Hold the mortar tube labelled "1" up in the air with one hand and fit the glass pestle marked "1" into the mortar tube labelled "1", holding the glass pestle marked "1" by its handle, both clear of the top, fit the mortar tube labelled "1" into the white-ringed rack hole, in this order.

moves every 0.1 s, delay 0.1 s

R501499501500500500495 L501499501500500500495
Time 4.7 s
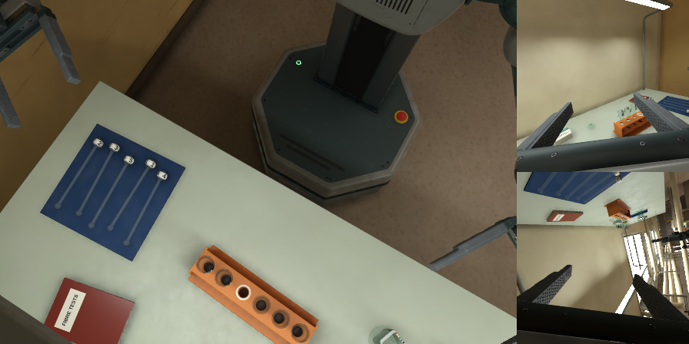C573 R413684331548507412582460541128e423726448 L572678252412507453453497588128e652746323

R503502500501501501500 L496501501500502499500
R506507498504504502490 L489503501500505496491
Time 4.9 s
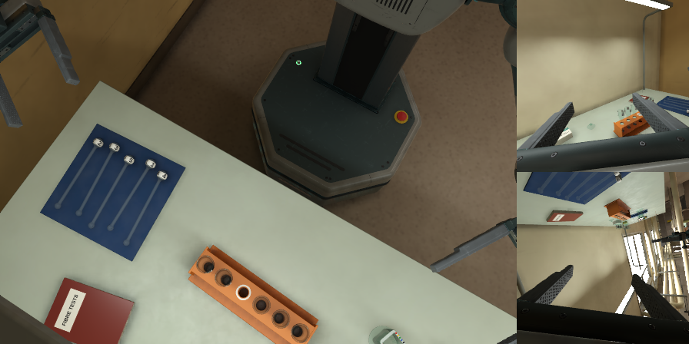C573 R413684331547507412582460541123e423726448 L572678252412507454453497588123e652745323

R511515496507507504500 L478507500499510493500
R515522495510510505490 L468511500499514490491
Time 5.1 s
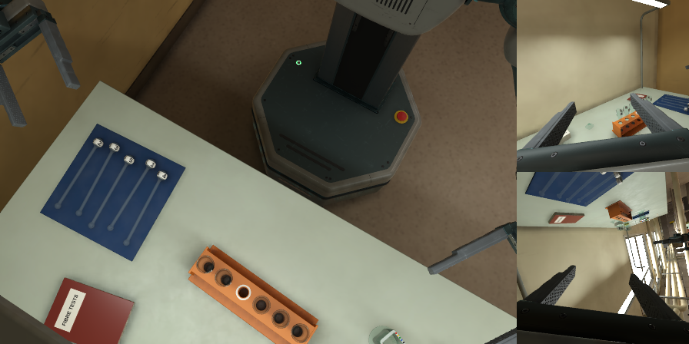C573 R414686331544512411584460536113e423725450 L569679252410511458458499591114e652743320

R518527494512512506500 L461513501498517488500
R519529493514513507489 L458514501498519486491
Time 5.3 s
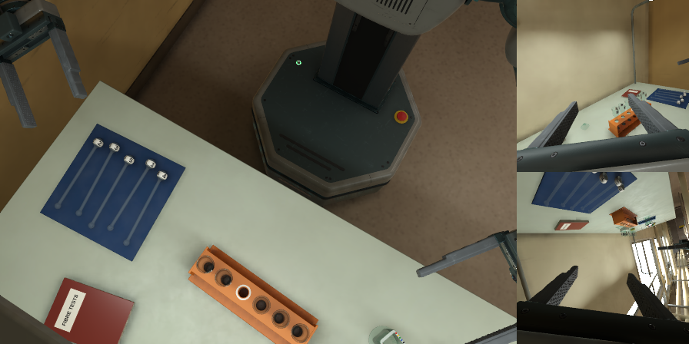C573 R417691329537519409588461527103e423724455 L562681252407517467467502594105e652740314

R520530493514514507500e496488518 L458515502498519486500
R520530494514514507490e496489511 L459515501499519486491
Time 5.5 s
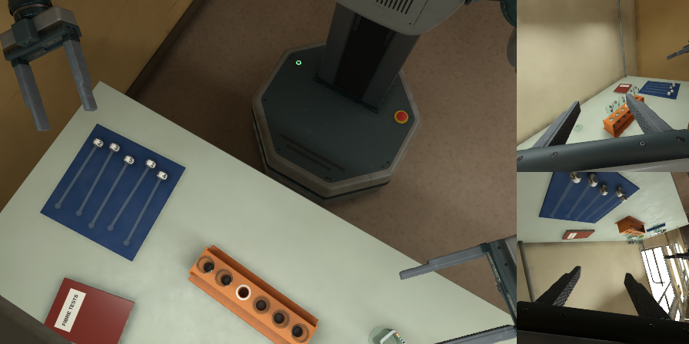C573 R421696328528529409592463516092e422722459 L554684252406524478479506598096e650735307

R520529494513513507500e496493503 L460515501499519486500e473473461
R519528495513513507490e496496494 L460514501498519486491
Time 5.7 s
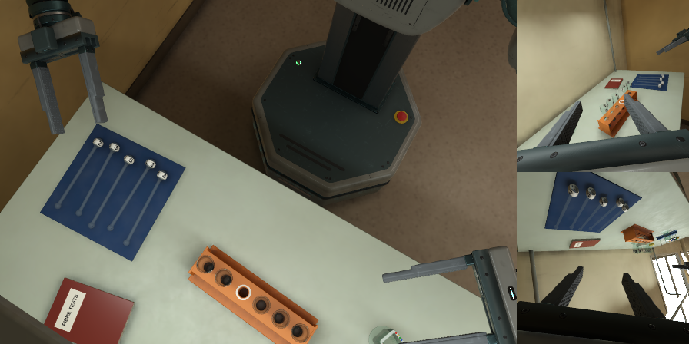C573 R424702327519538409594466506082e421720460 L547687252406532489491507599087e646730300

R519529495514513507500 L460514501498519486500
R518528495514513507490 L460514501498518486491
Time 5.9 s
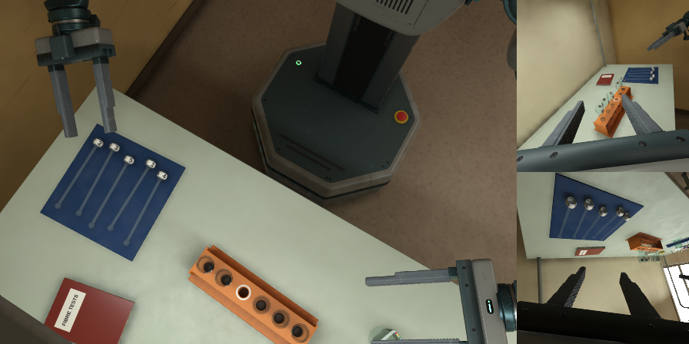C573 R427707326510546412595470496072e421720458 L540690252408540500503509600078e640725294

R518528496514513507500 L461514501498518486500
R518528496513514507490 L461514501498518486491
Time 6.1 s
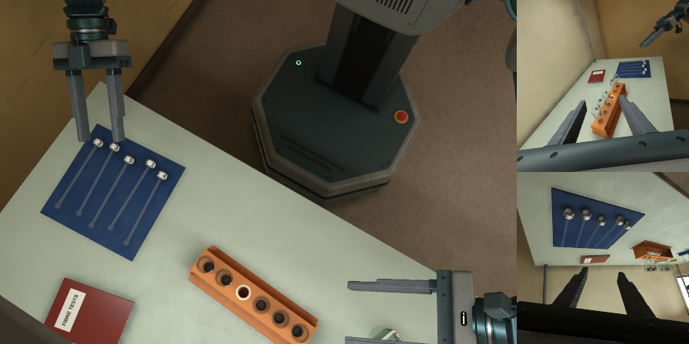C573 R431713325501553415596476486062e421722453 L532692252413548509515509598069e634720288

R519527496513514507500 L462513500498518486500
R519527496514514507489 L462513500498518486491
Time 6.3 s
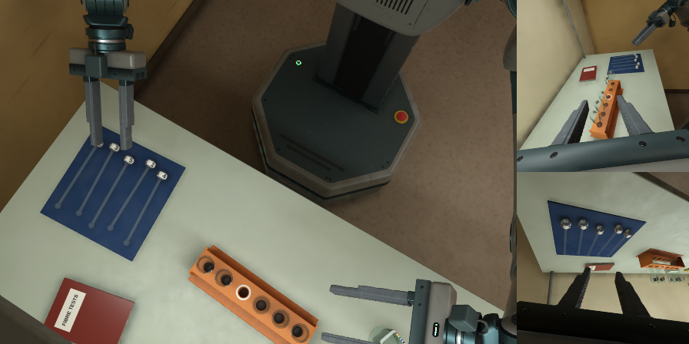C573 R434718324491559420595481476052e421725446 L525695251419555519527508596060e626714283

R519527497514513507500 L462513500498519486500
R519527497514513507495 L462513500498519486495e448459480
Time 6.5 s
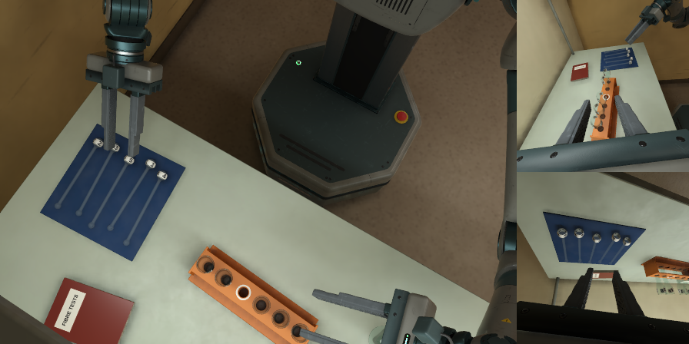C573 R437723323482565426593488467041e423727437 L518698251426562528539505592051e616708279

R518524498512512506500e510510450 L467511500498516487500e457457482
R515518499510510505500e503501459 L474509500498513490500e469460486
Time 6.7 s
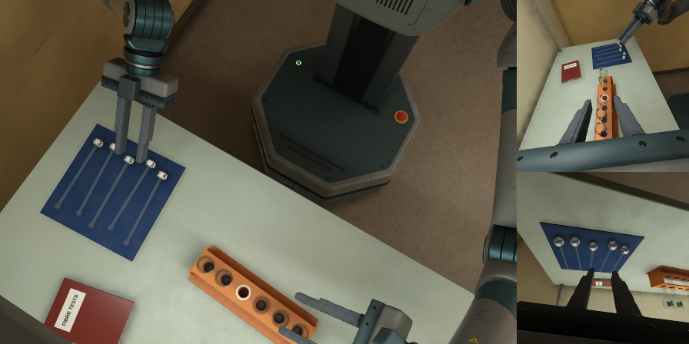C573 R440728323474570433591494459036e425730428 L512700251435568535550502587046e608701275

R510511500507507503500e498495474 L485505500498508493500e481471491
L493502500e490485496
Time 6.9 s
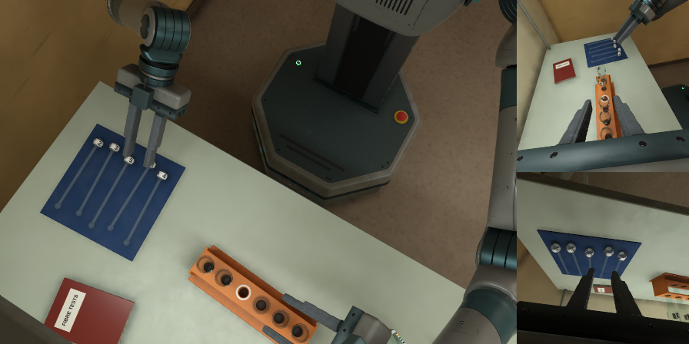C573 R442730322469572438589499454036e425729423 L508702250441571539555500583046e604695273

Le496495499
hold
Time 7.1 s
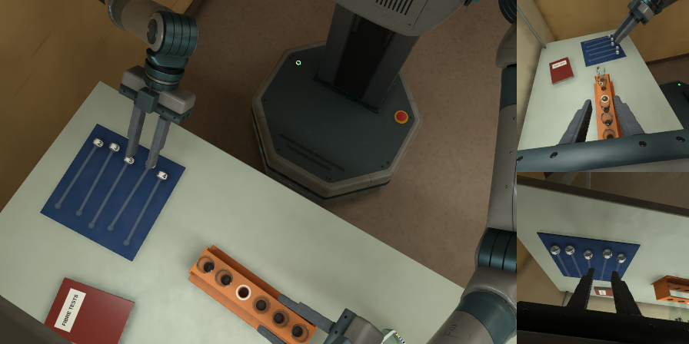C573 R442731322468573439588500453036e425729422 L508702250443572539556500583046e603693273

hold
hold
hold
